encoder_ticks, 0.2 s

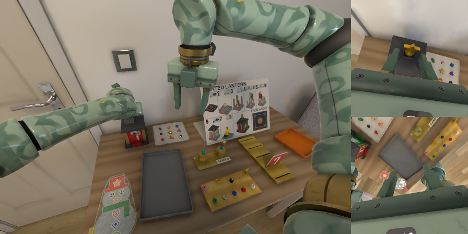R joints 138 55 -100 117 -105 122 -107, 414 -243 317, 0 0 -100, -80 -60 0, 60. L joints 103 -9 -102 57 76 -66 83, 677 -125 164, 67 -19 -72, -27 -96 0, 46. Torso joints 253. Base. Head -32 38. Camera 176 -46 520, 67 -42 -62, -53 -85 0
3621,2671,907,3375,859,3436,829,60,3224,1941,890,2700,2916,1295,2997,46,253,0,0,2048,1684,2480

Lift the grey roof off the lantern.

3621,2671,907,3375,859,3436,829,60,3206,1923,890,2653,2905,1321,2969,46,253,0,0,2048,1683,2480
